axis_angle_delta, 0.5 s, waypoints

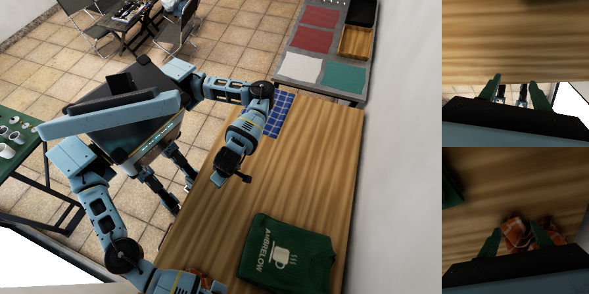R 628 -281 881, -20 -7 -98, 30 -95 0, 62. L 413 60 1016, -14 0 -99, 0 -100 0, 59. Base. Camera 656 -178 1852, -36 36 -86, 77 64 -5

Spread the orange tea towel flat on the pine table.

right position: -0.9 0.0 -6.5; rotation: 0.32 -0.91 0.25 12.3; gripper: 5.1
left position: 0.0 0.0 0.0
base: 0.0 0.0 0.0
